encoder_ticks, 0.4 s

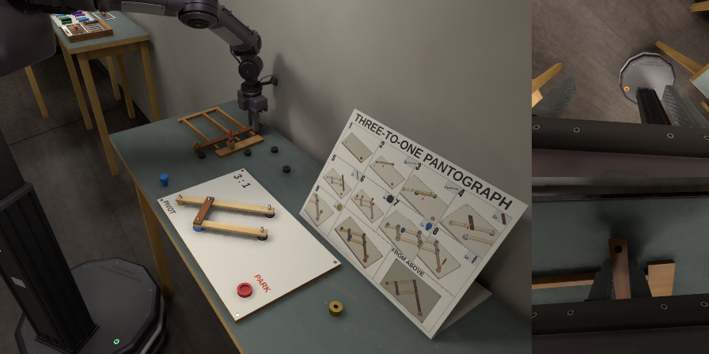R joints 75 55 -113 59 -54 9 131, 491 -483 26, 0 -1 -100, -53 -85 1, 19. L joints -29 130 34 116 -72 29 143, 429 291 355, 0 0 -100, 0 -100 0, 110. Torso joints 890. Base. Camera -608 -983 704, 74 31 -60, 38 -93 -1
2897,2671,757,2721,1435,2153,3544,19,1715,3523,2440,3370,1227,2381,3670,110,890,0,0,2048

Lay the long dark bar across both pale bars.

2928,2700,766,2762,1401,2138,3543,0,1716,3522,2440,3372,1227,2381,3670,110,890,0,0,2048
